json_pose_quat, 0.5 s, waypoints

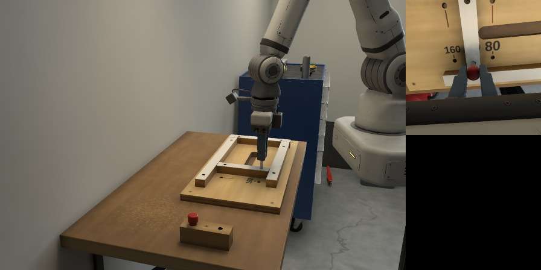R 411 131 82, 0 0 -100, -26 -97 0, 19. Base. Camera 520 1109 439, 5 -95 -30, -100 -5 0
{"arm": {"position": [0.411, 0.131, 0.082], "rotation": [0.001, 0.991, -0.131, -0.001], "gripper": 0.019}, "base": [0.000, 0.000, 0.000]}

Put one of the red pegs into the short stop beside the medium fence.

{"arm": {"position": [0.410, 0.130, 0.057], "gripper": 0.002}}
